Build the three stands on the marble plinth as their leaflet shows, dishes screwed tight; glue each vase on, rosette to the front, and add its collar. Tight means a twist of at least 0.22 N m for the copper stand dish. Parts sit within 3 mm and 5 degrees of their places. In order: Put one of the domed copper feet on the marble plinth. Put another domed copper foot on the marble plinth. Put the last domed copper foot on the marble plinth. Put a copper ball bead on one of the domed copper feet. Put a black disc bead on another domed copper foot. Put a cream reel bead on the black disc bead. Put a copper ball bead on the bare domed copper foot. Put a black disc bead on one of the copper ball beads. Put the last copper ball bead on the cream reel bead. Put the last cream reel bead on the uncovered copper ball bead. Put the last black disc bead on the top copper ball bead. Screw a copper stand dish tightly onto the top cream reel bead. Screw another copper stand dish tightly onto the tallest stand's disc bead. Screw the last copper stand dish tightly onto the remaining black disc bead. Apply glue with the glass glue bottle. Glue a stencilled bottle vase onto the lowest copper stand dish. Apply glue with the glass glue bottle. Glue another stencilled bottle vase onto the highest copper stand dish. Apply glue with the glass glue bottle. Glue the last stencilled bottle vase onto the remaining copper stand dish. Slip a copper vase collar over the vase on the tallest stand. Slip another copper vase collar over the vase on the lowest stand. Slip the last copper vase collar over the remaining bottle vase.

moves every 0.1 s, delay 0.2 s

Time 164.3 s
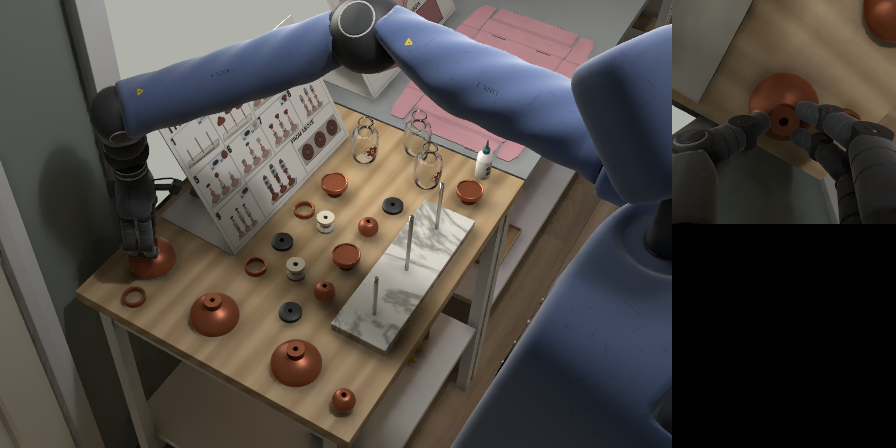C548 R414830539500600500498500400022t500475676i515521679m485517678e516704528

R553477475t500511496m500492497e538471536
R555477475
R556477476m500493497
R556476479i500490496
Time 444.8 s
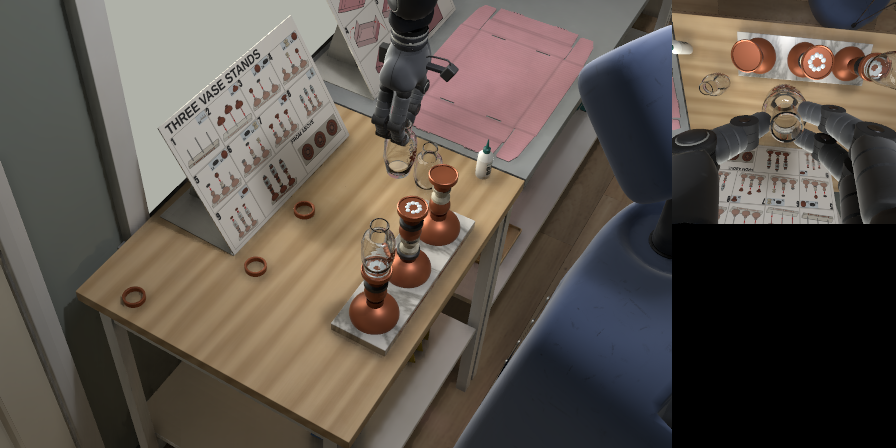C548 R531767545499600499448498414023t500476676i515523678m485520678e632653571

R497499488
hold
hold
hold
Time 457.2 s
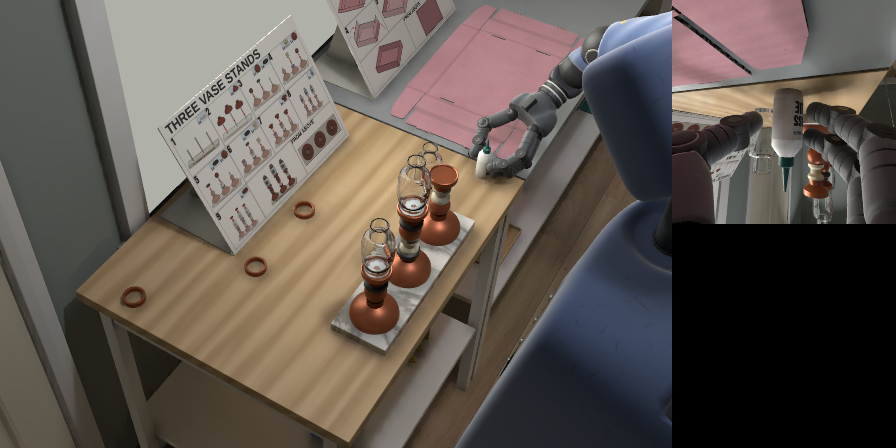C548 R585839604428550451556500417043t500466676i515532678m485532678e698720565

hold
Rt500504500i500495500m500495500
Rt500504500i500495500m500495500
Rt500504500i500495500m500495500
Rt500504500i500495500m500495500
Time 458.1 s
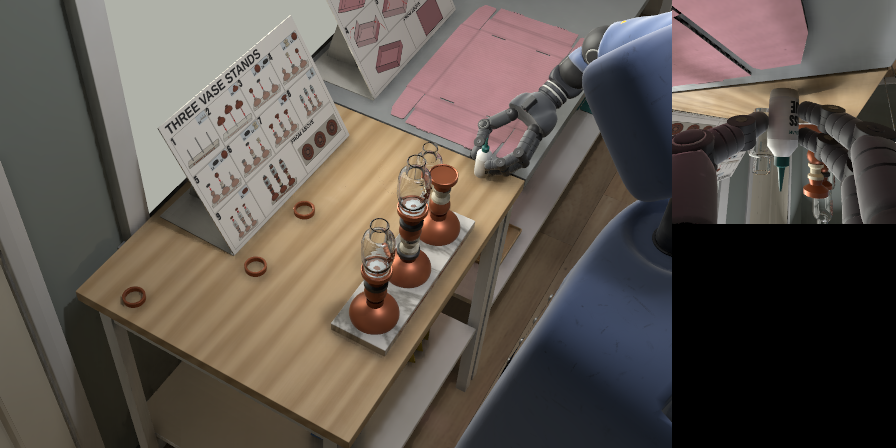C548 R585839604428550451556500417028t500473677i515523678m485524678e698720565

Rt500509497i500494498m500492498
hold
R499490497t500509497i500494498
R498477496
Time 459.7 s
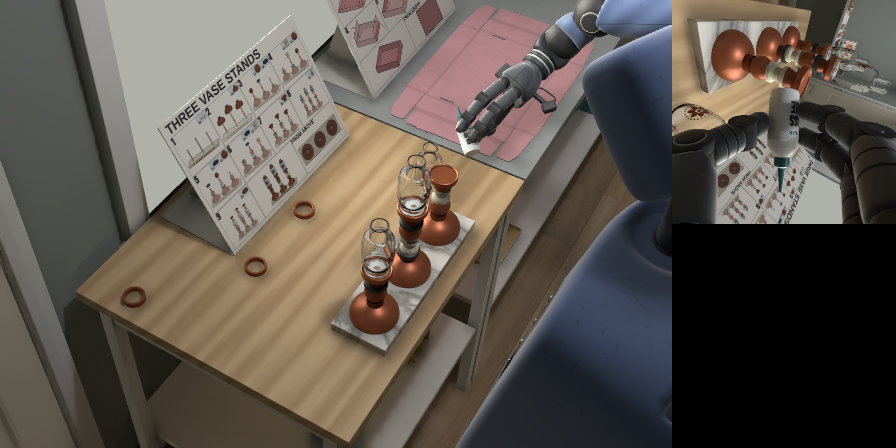C548 R568798579430538439478408468026t500474676i515522678m485523678e710716558

R482480473467511475500
R481482472467511475500
R482485472468511474500
R482487472468510473500e493502504
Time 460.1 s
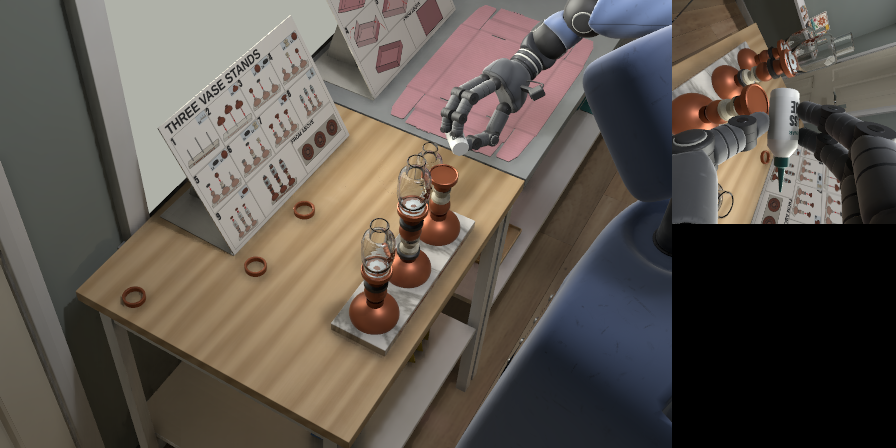C548 R560790568432532434444419518026t500474676i515522678m485523678e709717558

R482489471468510471500
R482492472469510471500
R484496475470509471500
R487500480475507476500
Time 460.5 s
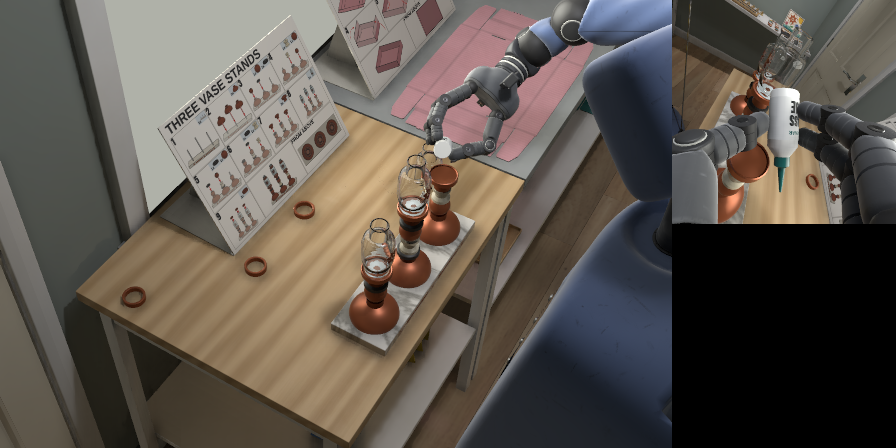C548 R553785556434529430425465556026t500474676i515522678m485523678e706719560

R491506484484504485500
R494508489492502493500
hold
R499500498500501500500
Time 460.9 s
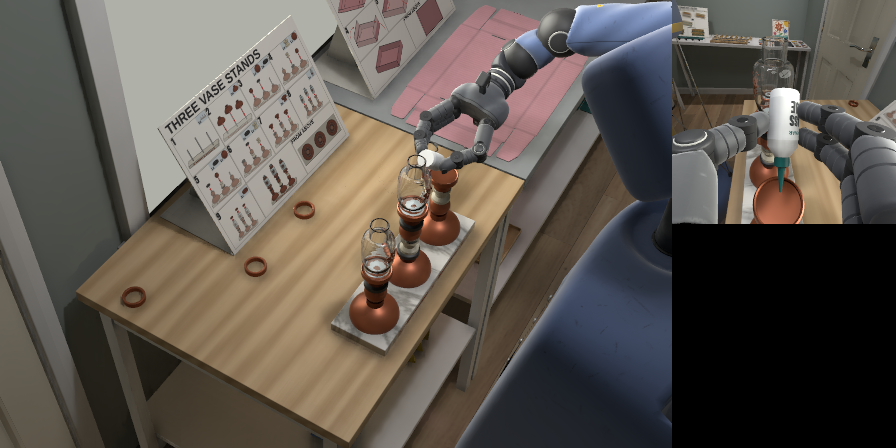C548 R549787550436526427425499566026t500474676i515522678m485523678e703722561

hold
R500499498
hold
hold
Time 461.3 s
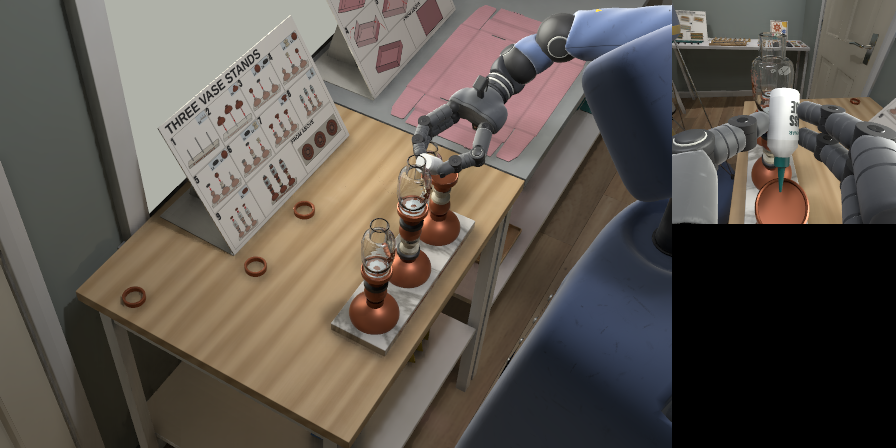C548 R548788550436526428425500566026t500474676i515522678m485523678e703723561

R500500499
hold
hold
hold
R500502496
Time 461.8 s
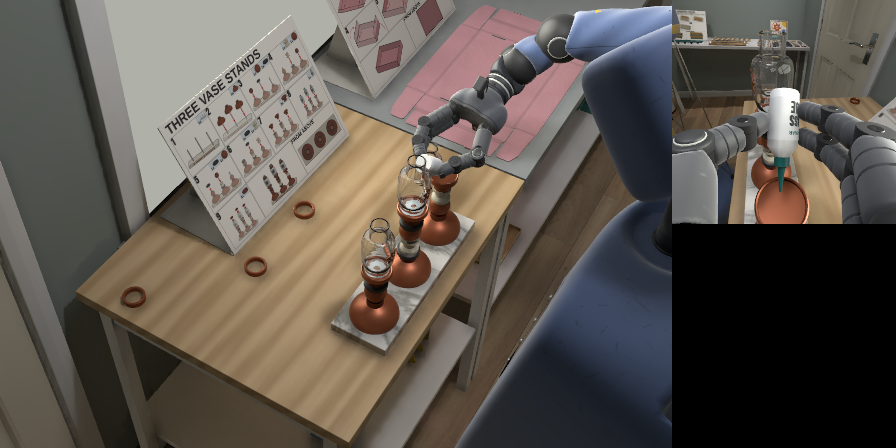C548 R548789550436526428425500567026t500474676i515522678m485523678e703723561

R500506494
R500508493
R500507494
R502504496
R505501499
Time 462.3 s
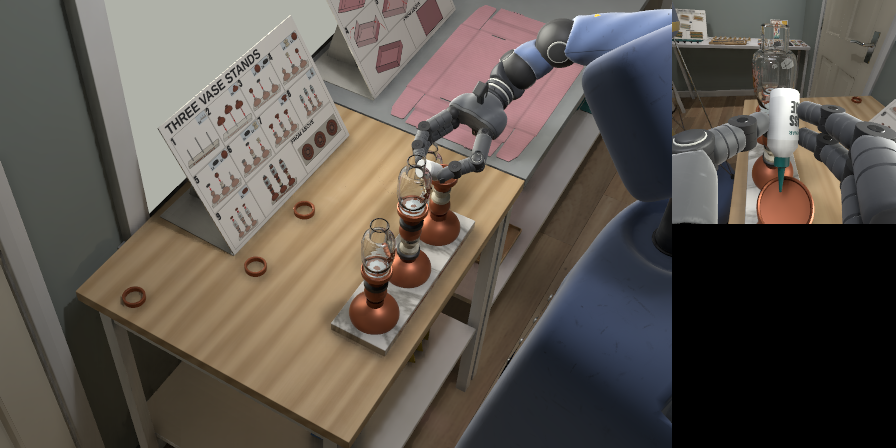C548 R548792548436526428425500567026t500474676i515522678m485523678e703724561

R507499503
R507498506
R504498508
R501499508
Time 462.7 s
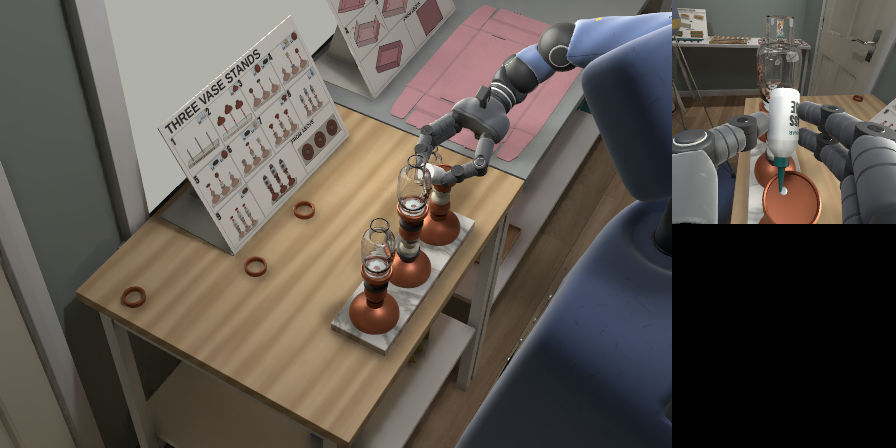C548 R550793549436526428425500567026t500474676i515522678m485523678e704723561

R496499508
R493499507
R490498503e490499507
R490498498
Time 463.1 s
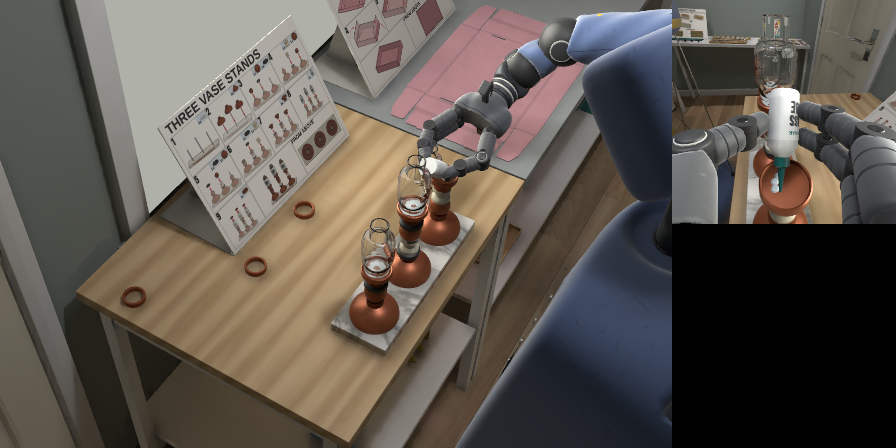C548 R550793553436526428425500567026t500474676i515522678m485523678e702724562

R490498494
R493499491
R496499489
R500498488
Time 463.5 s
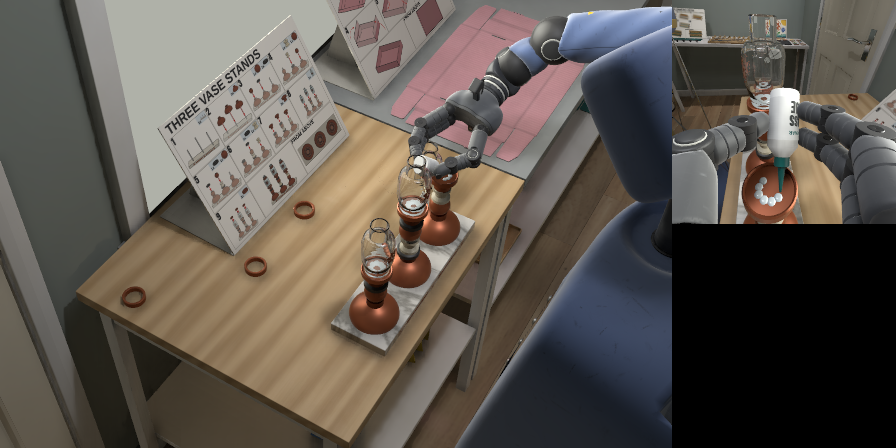C548 R546793553436526428425500566026t500474676i515522678m485523678e699724563

R504498489
R507498492
R506495494
R504493496
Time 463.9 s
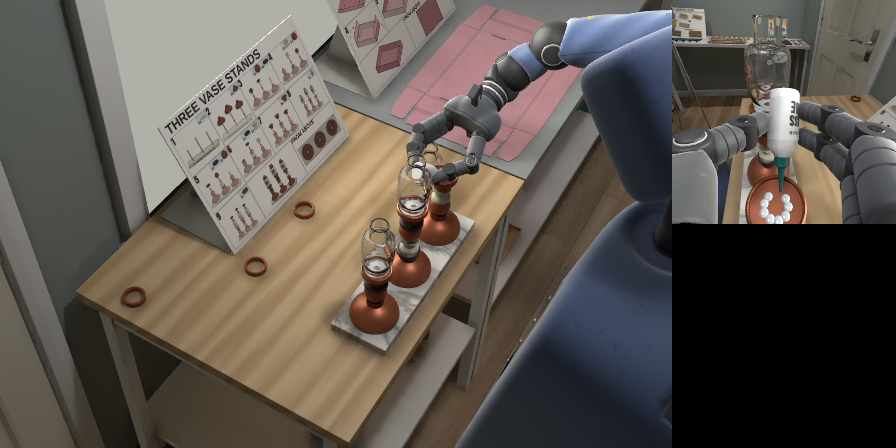C548 R547793549436526428425500567026t500474676i515522678m485523678e702724562

R502494498
hold
hold
hold
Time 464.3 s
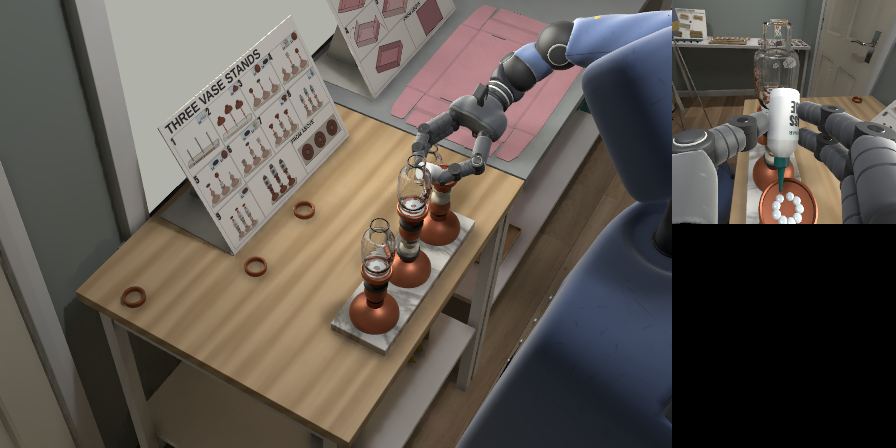C548 R548791548436526428425500567026t500474676i515522678m485523678e703723561

R503496504506498505500
R507494510513496512500
R513495517521494520500
R516499522527492525500
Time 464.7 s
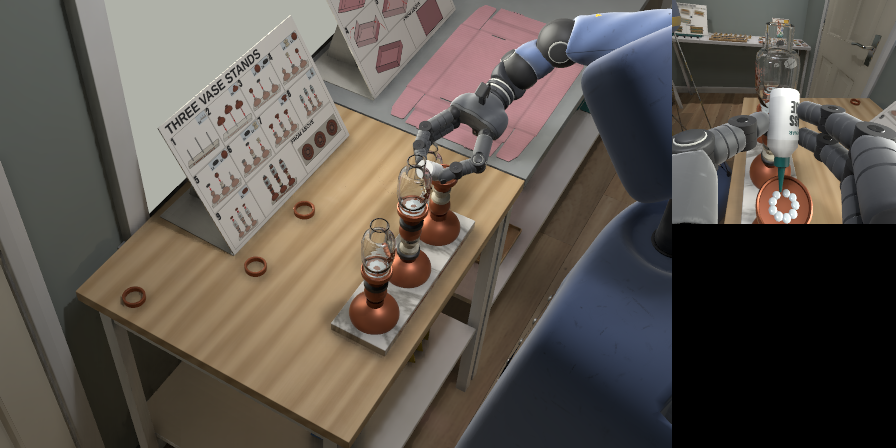C548 R549790550436527428424492565026t500474676i515522678m485523678e703723561

R518502525531490528500
R518504526533490528500e507491497
R518507526533489528500e505491496
R518509525533489528500e505492498
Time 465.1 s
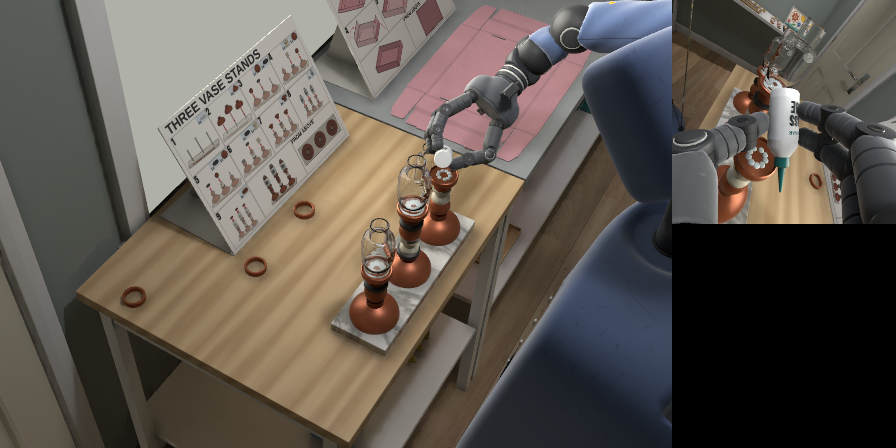C548 R556791560434531432430443543026t500474676i515522678m485523678e707720559

R517512525533488527500e502496499
R517513525533487525500
R517516524532487524500
R517519524532487524500
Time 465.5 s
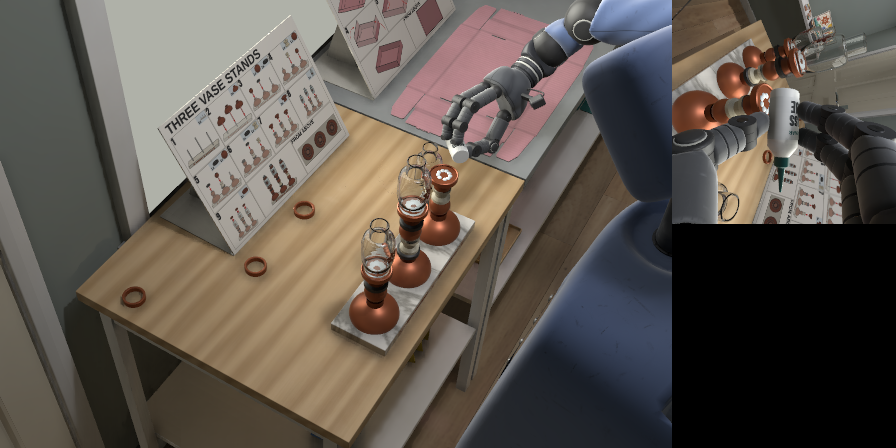C548 R563795571431535437457410497026t500474676i515522678m485523678e709717558

R518521524533487524500
R518523524533486523500
R517525524533485522500
R517528525534484522500
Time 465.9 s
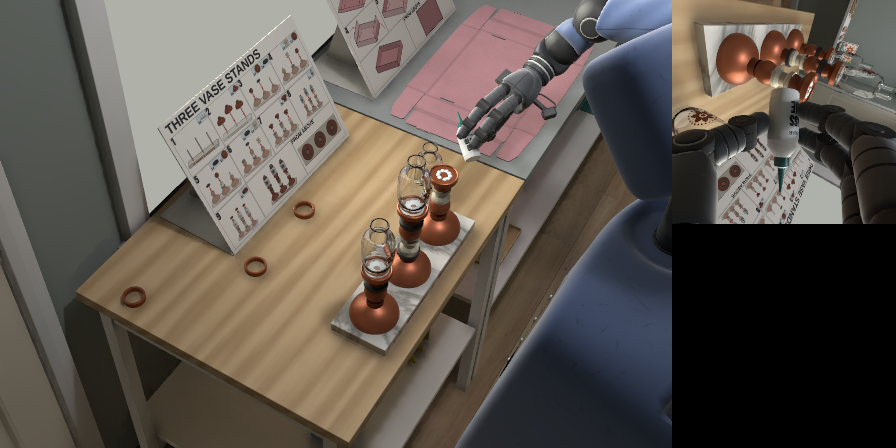C548 R572806583429540442498417444026t500474676i515522678m485523678e709717558

R517531526535484522500e489498508
R518534526535483522500
R518536525534483521500
R516535521531484518500
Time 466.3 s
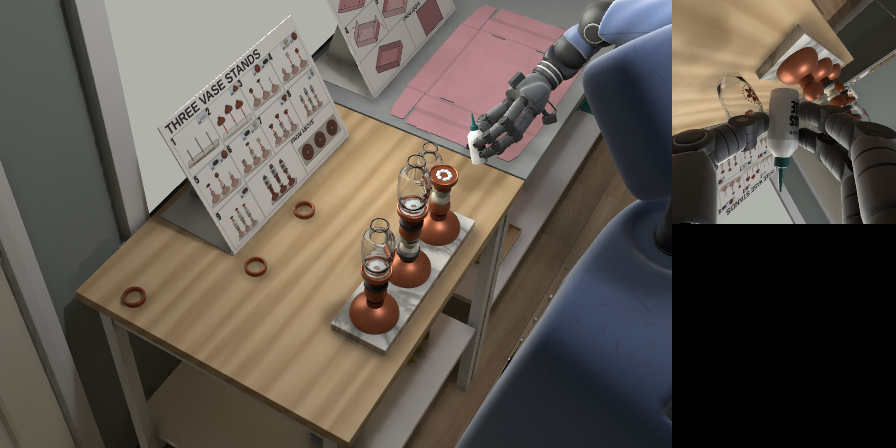C548 R579819595429545446536458417026t500474676i515522678m485523678e705716561

R513532517526487515500
R508526510516493509500
R504522503
R501516499
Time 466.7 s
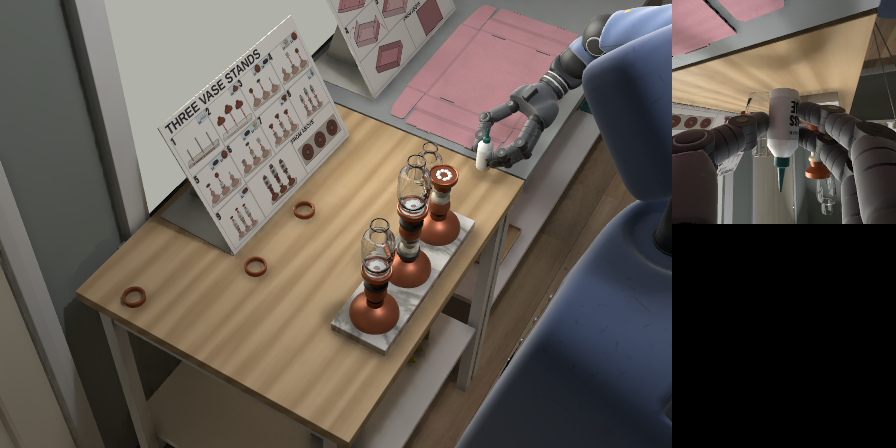C548 R585834603429549450557498418026t500474676i515522678m485523678e700719564

R500511499
R500505499
hold
R500500498
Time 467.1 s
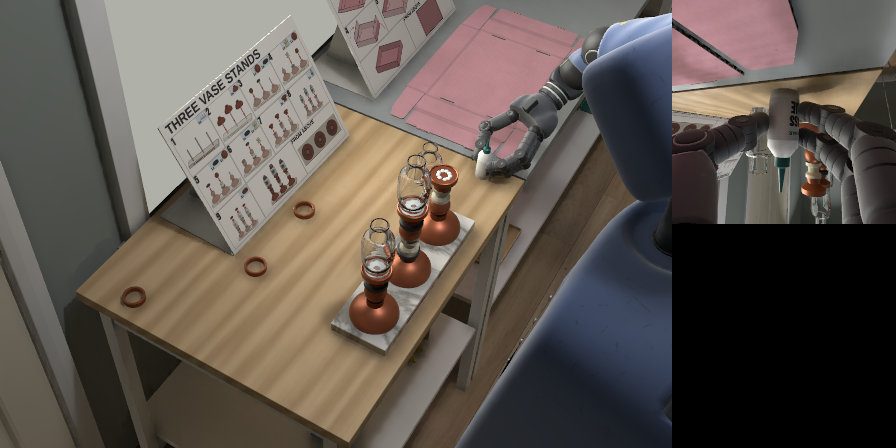C548 R585839603428549450557499418025t500475676i515522678m485523678e698721564

hold
Rt500506498i500496499m500494498
Rt500502500i500499500m500498500
R500499499t500499500i500501500m500501500
R501499499t500498500i500502500m500502500
R500496499t500497500i500503500m500503500
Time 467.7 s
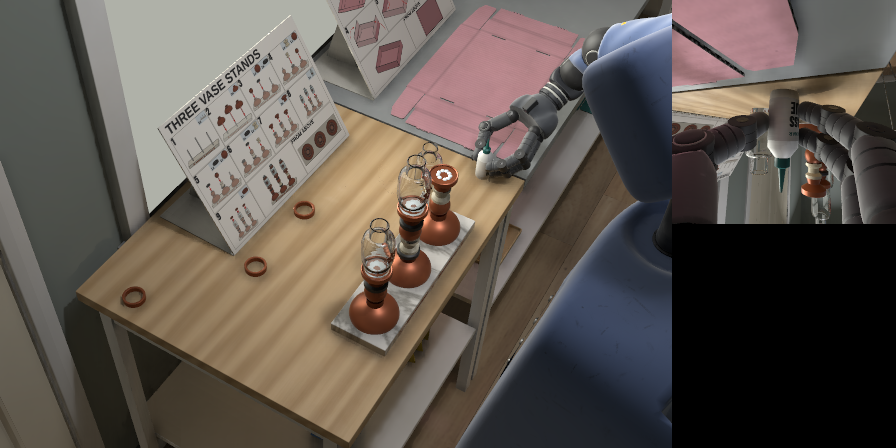C548 R586839603428549450557499418027t500474676i515523678m485524679e698721564

R498485497500500499500t500496500i500504500m500504500
R495473494499501496500t500493500i500508500m500508500
R492470489493507484500t500495500i500507500
R487473485487513472500i500505500e497482504
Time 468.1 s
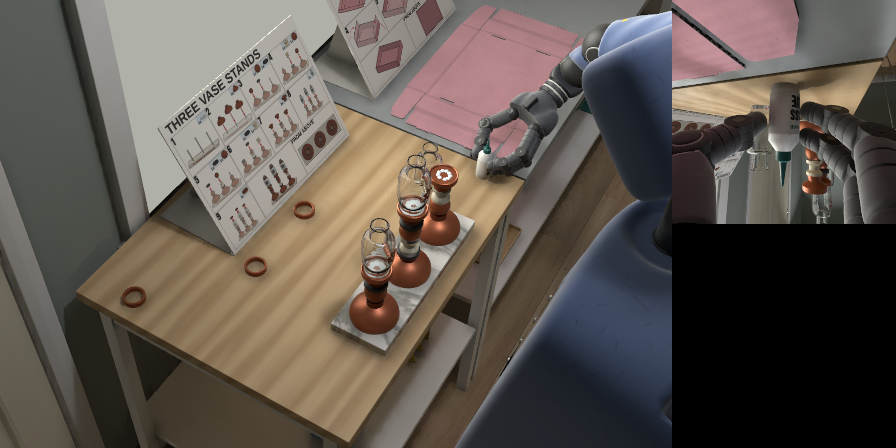C548 R585834603429550451556497417037t500469676i515528678m485529679e700719563

R483476482485517464500e487479509
R481478480487520460500
R480478479492523459500m500500499
R480478478497524460500
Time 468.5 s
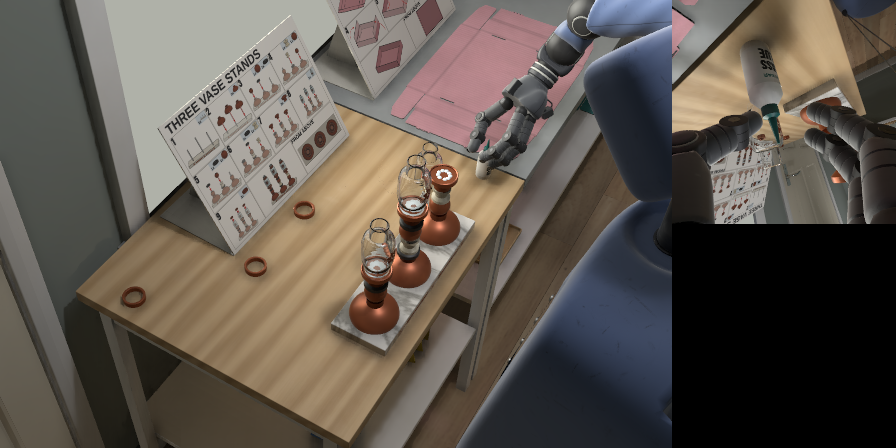C548 R579825596445570454524461411045t500466676i515533678m485534679e699711564

R481478477503525463500
R480478477508525466500
R481479478513526470500
R481480479516526474500
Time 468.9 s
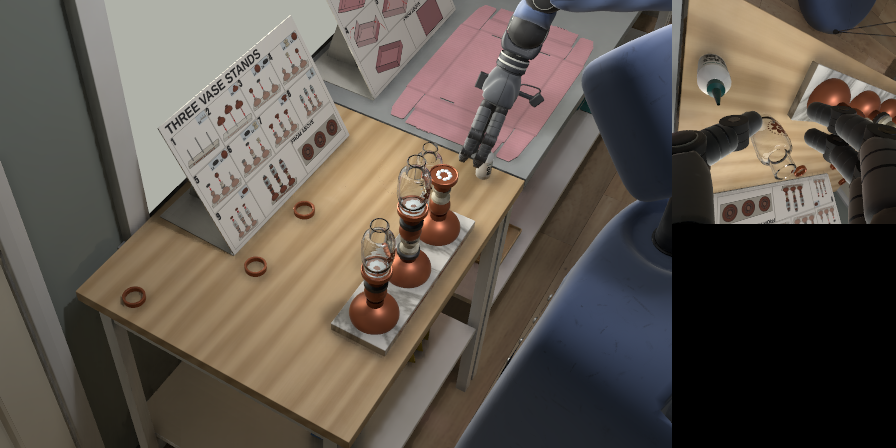C548 R573818589470590468476460411045t500466676i515533678m485533678e693705568

R485484482516521480500
R488488486513515486500e458481513
R493493492508509492500e471487508
R497496496e487492503
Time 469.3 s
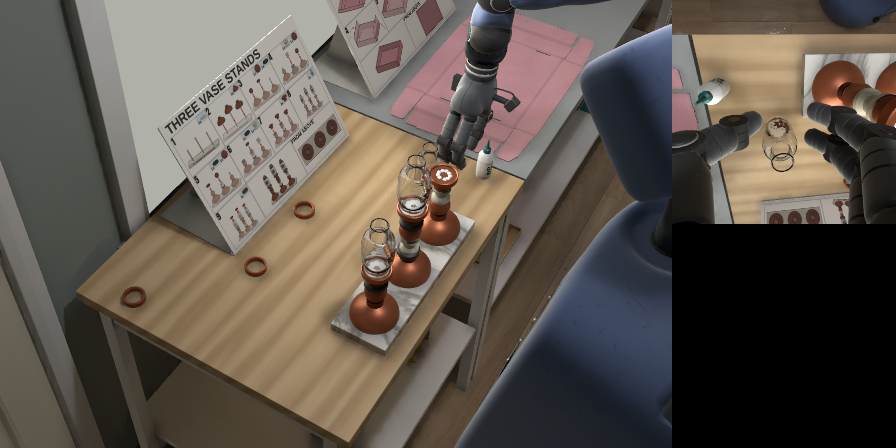C548 R566811582496600496437494423045t500466676i515533678m485534678e673696576

Re497499501
hold
hold
hold
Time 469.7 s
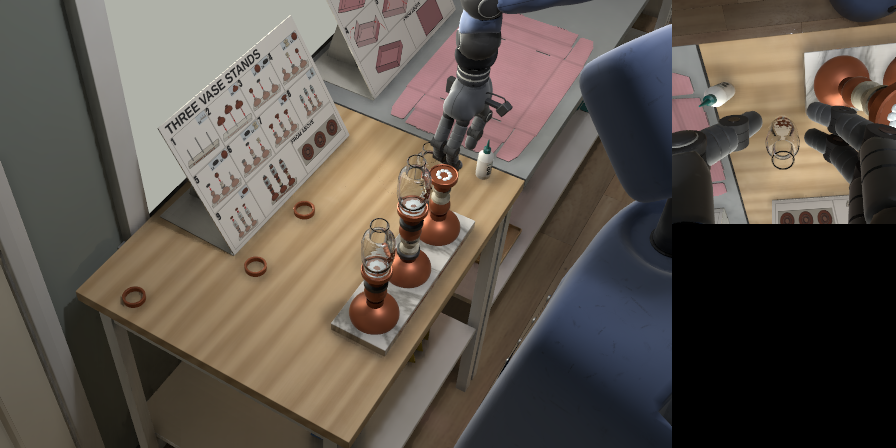C548 R565811581498600498434498425045t500466676i515533678m485534678e669693577

hold
hold
R500498498
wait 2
R490500507t500502500i500498500m500498500
R479502516t500504500i500496500m500496500
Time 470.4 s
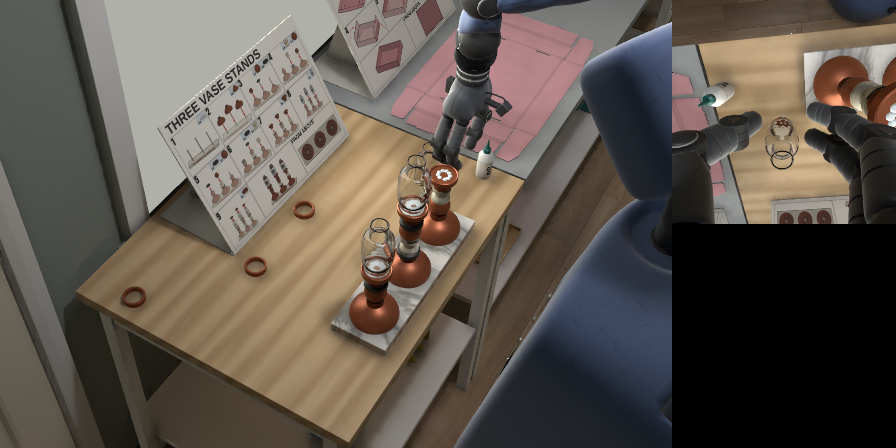C548 R565811581499600498435498424045t500466676i515533678m485534678e669693577

R471504523
R471507524i500498500m500499500e468501507
R479512518500500500500m500499500
R489516509
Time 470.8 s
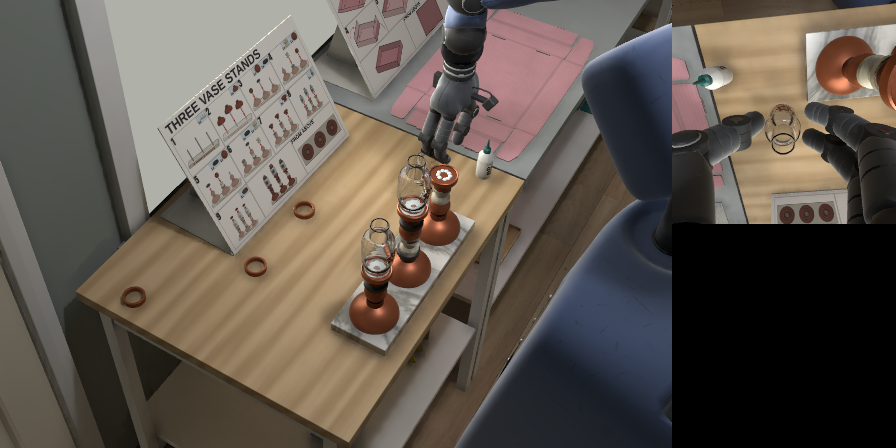C548 R556812589499600498435498424038t500469676i515529678m485530678e657693580

R497516502
R500513499
R500506498
R500501498
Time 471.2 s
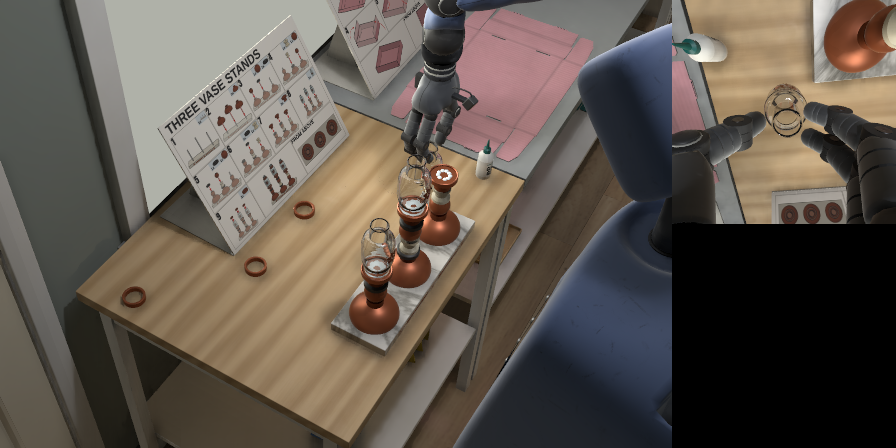C548 R552819593499600497435498424037t500470676i515529678m485530678e653696581

hold
hold
hold
hold
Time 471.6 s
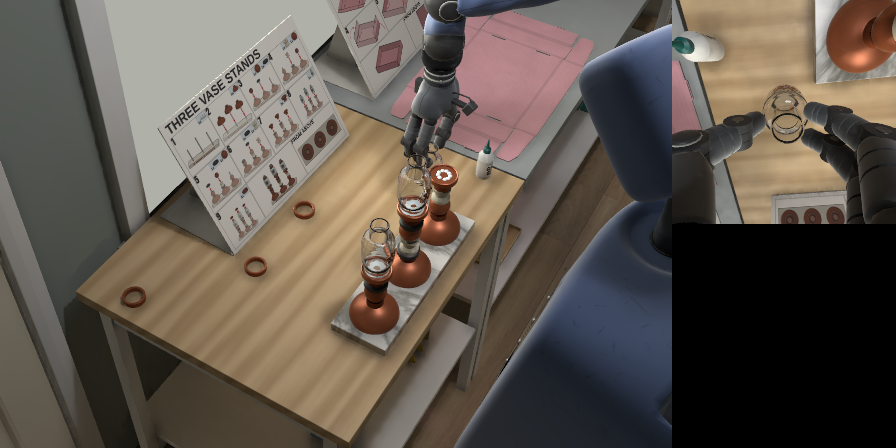C548 R552821593499600498435498424037t500470676i515529678m485530678e653697581

hold
R500498499
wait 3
Rt500504500i500496500m500496500
hold
Rt500504500i500496500
Rt500504500i500496500m500496500
Rt500504500i500496500
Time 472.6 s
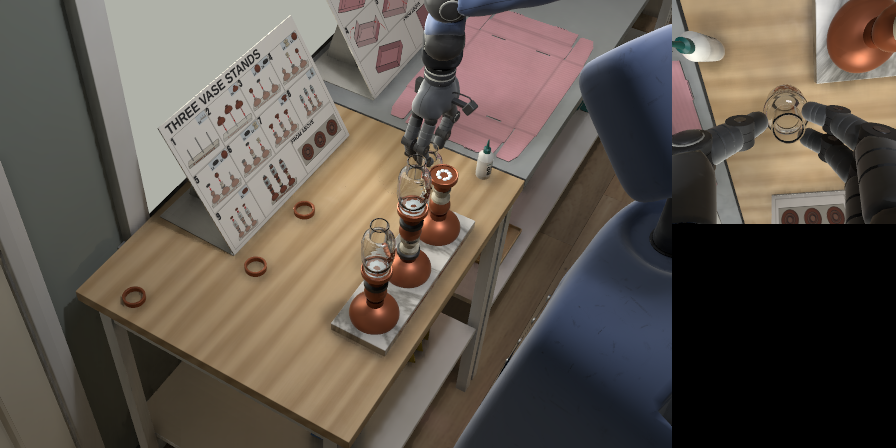C548 R552821593499600498435498424031t500473676i515526678m485527678e654697581

Rt500504500i500495500m500496500
Rt500499500i500501500m500496500
Rt500501499i500499499m500500501
Rt500505498i500496498m500499499
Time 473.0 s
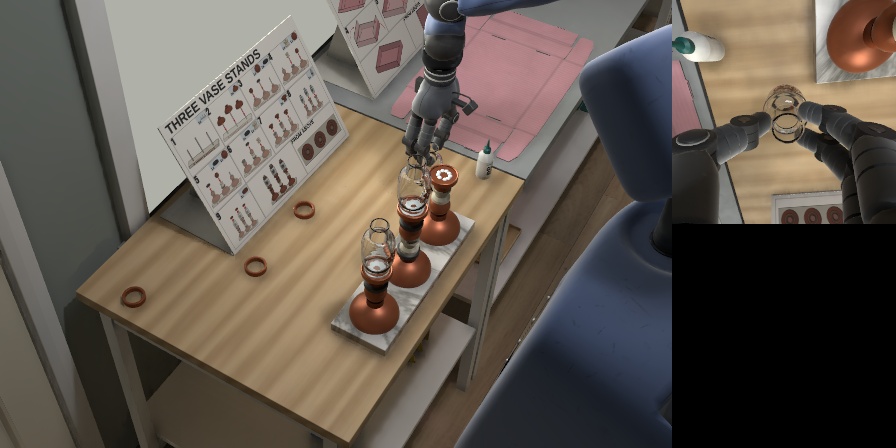C548 R552821593499600498435498424025t500476677i515524678m485523678e654697581

Rt500508498i500494499m500497499
R500493499t500506498i500495499
R500484499
R500471498i500494498m500496498
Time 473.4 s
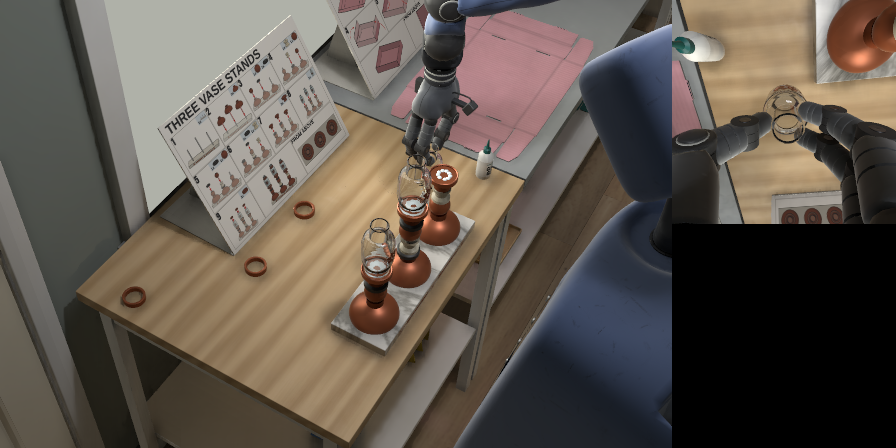C548 R552820593499600498435498424024t500477676i515524678m485523678e654697581

R500458498e505483497
R500447499t500506498m500495498e505477496
R499441499t500508498i500493498e506474495
R498441492
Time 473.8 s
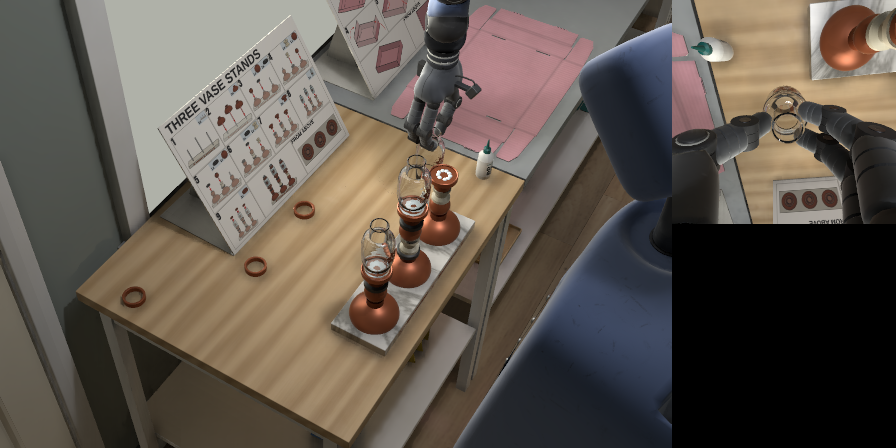C548 R552805593498600498435497424023t500477676i515523678m485523677e657690579

R495445481500497499500m500495499
R491452468500494499500
R488461456500492499500e491482498
R487469451499492499500e488474496
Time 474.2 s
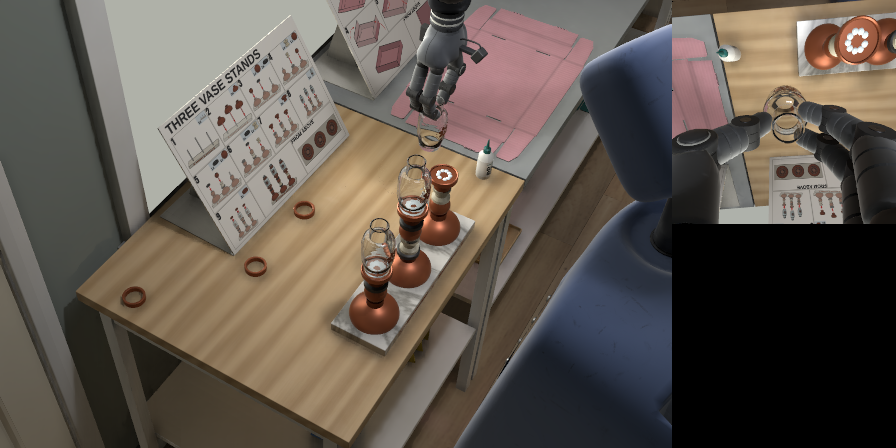C548 R551783586498600499438498422023t500477676i515523678m485523677e658680577

R488474453499492499500e486460492
R491482461499493499500e487458490
R494494472499495500500e489468491
R497502484e494484495
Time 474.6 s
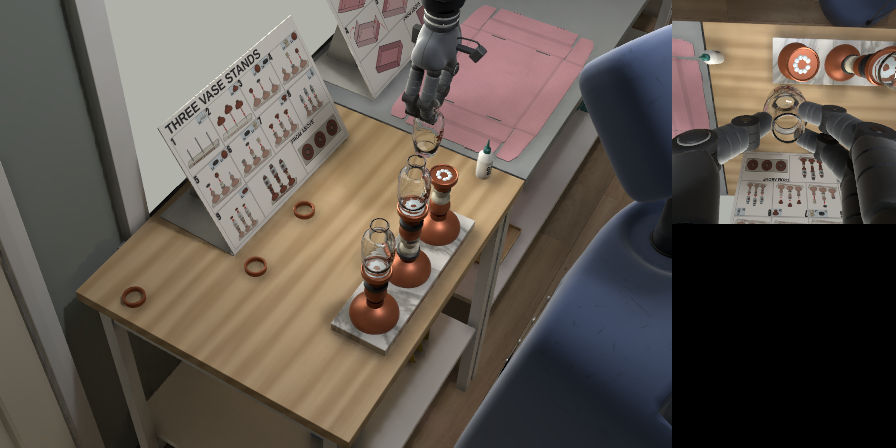C548 R546772568499600499447498415023t500477676i515523678m485523678e652665574

R499502494499499500500e498494498
hold
hold
hold
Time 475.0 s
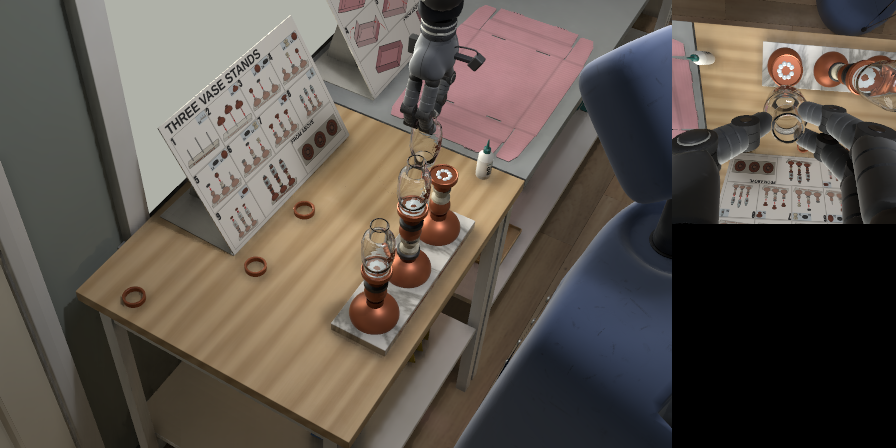C548 R545774564499600498449498414023t500477676i515523678m485523678e650660573

hold
hold
R499498497
hold
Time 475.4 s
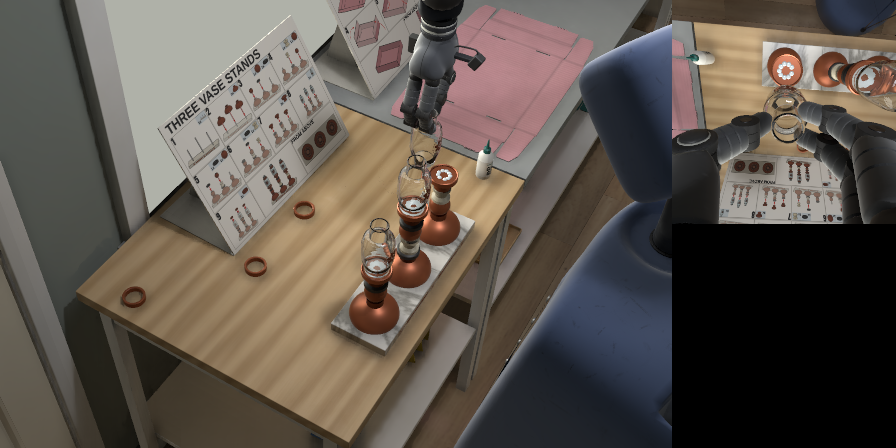C548 R545773564499600498449498414023t500477676i515523678m485523678e650660573

hold
hold
R508499493
R515499489500500499500
